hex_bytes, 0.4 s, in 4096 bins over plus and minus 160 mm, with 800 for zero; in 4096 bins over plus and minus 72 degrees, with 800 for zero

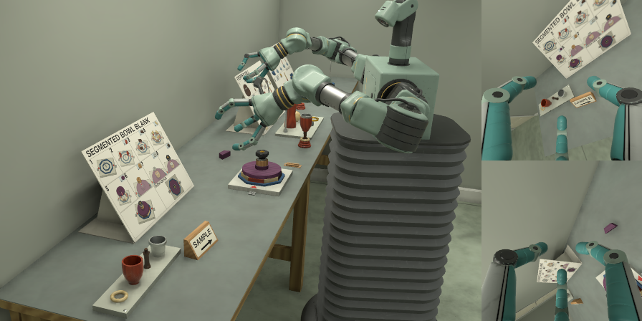R 25 437 2005, -82 57 -6, 54 72 -44, 52, tips 0 -34 146, 29 17 146, -30 17 146. L -17 434 1312, -80 58 16, 33 20 92, 89, tips 0 53 146, 45 -27 147, -46 -26 146. Base. Camera 778, 1 37 93, 100 -1 0

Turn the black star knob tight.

done
